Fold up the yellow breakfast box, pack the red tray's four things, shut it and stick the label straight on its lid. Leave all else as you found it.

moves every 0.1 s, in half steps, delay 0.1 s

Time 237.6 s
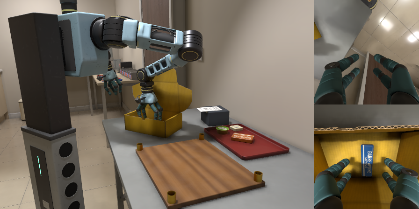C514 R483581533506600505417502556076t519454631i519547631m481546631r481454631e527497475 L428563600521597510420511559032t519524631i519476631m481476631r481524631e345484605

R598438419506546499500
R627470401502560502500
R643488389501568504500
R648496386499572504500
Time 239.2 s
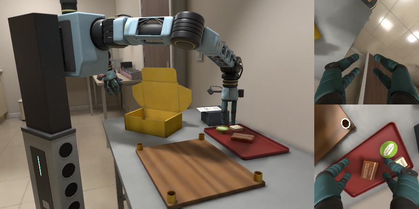C514 R573576486499600500539500592076t519454631i519547631m481546631r481454631e521490442 L428563600521597511420511559032t519524631i519476631m481476631r481524631e345484605

R547538492
hold
hold
hold
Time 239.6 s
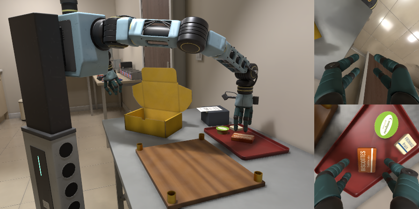C514 R582582485500600500549500587076t519454631i519547631m481546631r481454631e524492448 L428563600521597511420511559032t519524631i519476631m481476631r481524631e345484605

hold
hold
hold
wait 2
R496498499
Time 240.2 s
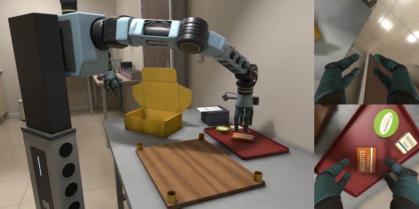C514 R582582485500600500549500587076t519454631i519547631m481546631r481454631e524492448 L428563600521597511420511559032t519524631i519476631m481476631r481524631e345484605

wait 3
R496526499500502500500
R496554499e509514533
R496568499
R498562500
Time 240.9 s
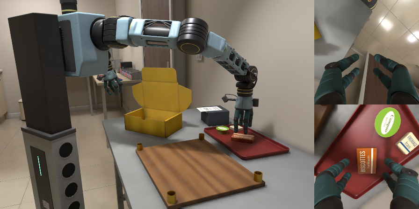C514 R581587485500600500550500587076t519454631i519547631m481546631r481454631e525494451 L428563600521597511420511559032t519524631i519476631m481476631r481524631e345484605

R498546498
R498530500
R498516498
hold
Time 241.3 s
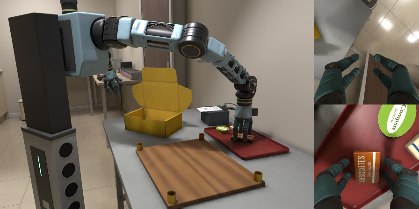C514 R581594485500600500550500587076t519454631i519547631m481546631r481454631e525496455 L428563600521597511420511559032t519524631i519476631m481476631r481524631e345484605

R498502498
hold
hold
Rt500506500i500496500m500495500r500505500
hold
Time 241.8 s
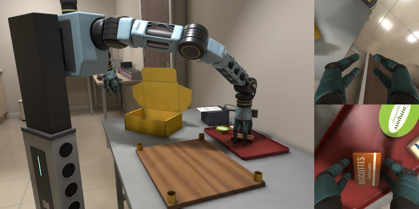C514 R581595485500600500550500587074t519455631i519546631m481545631r481455631e525497455 L428563600521597511420511559032t519524631i519476631m481476631r481524631e345484605

Ri500495500r500505500
Rt500505500i500495500m500495500r500505500
Rt500505500i500495500m500495500r500505500
Rt500505500i500495500m500495500r500505500
Rt500505500i500495500m500495500r500505500
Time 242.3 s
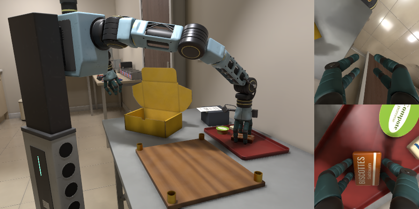C514 R581595484500600500550500587061t519463631i519541631m481539631r481461631e525496455 L428563600521597511420511559032t519524631i519476631m481476631r481524631e345484605

Rt500505500i500495500m500495500r500505500
Rt500505500i500495500m500495500r500505500
Rt500499500i500499500m500500499r500505500
Rt500501500i500498500m500498500r500501500
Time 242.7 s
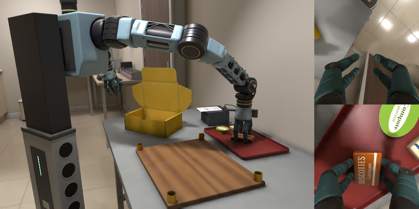C514 R581595484500600500550500587055t519467631i519538631m481537631r481465631e525496455 L428563600521597511420511559032t519524631i519476631m481476631r481524631e345484605

Rt500504499i500493499m500493499r500506499
Rt500509499i500488499m500487499r500511499
Rt500510499i500485498m500485498r500514498
Rt500509499
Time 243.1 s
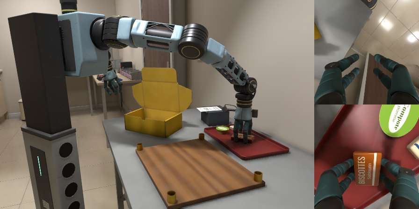C514 R581595484500600500550500587052t519468631i519536631m481535631r481467631e525497455 L428563600521597511420511559032t519524631i519476631m481476631r481524631e345484605

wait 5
R498496500
R498486500
R498468500
R496438499
R496418499
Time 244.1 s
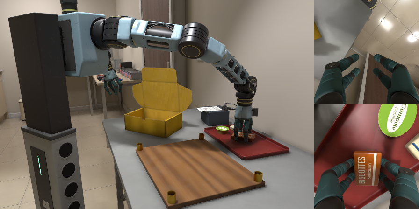C514 R582592485500600500550500587052t519468631i519536631m481535631r481467631e525495453 L428563600520597511420511559032t519524631i519476631m481476631r481524631e345484605

R496428499
R498454498
hold
hold
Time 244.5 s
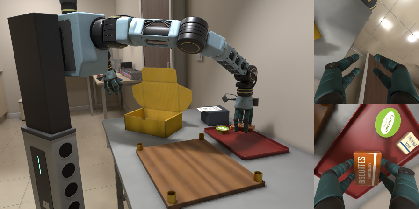C514 R581583484500600500550500587052t519468631i519536631m481535631r481467631e524492448 L428563600521597511420511559032t519524631i519476631m481476631r481524631e345484605

R498496500
hold
hold
hold
R480464500500484500500
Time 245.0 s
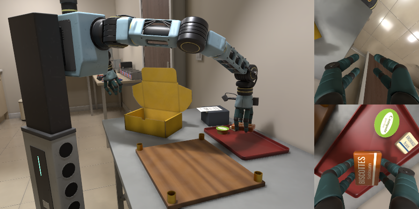C514 R581583485500600500550500587052t519468631i519536631m481535631r481467631e524492448 L428563600521597511420511559032t519524631i519476631m481476631r481524631e345484605

R457436501500466498500
R425430501497434496500
R396448501497410496500
R376468503497390496500
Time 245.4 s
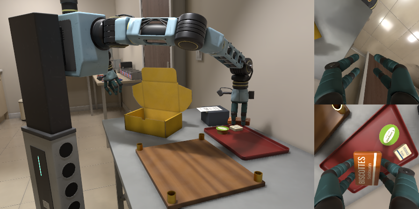C514 R573574485502600499526500597052t519468631i519536631m481535631r481467631e519489438 L428563600521597510420511559032t519524631i519476631m481476631r481524631e345484605

R368482504497382496500
R367488511497378496500e452498436
R369490518497376496500e457502450
R371490528497376496500
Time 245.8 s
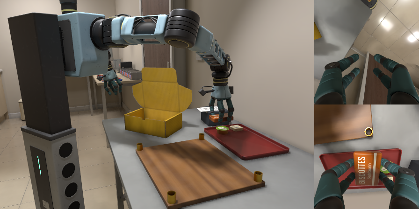C514 R554572486505600499464502593052t519468631i519536631m481535631r481467631e512488427 L428563600520597510420511559032t519524631i519476631m481476631r481524631e345485605

R375490538495376497500
R378492551495376497500
R384494560495378497500
R388496570498378498500
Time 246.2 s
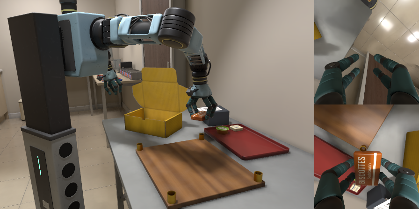C514 R535571493507600501415506552052t519468631i519536631m481535631r481467631e510488425 L428563600521597511420511559032t519524631i519476631m481476631r481524631e345484605

R389496576498378498500
R389498578498378498500
R390498580497378496500
R392496579497378496500
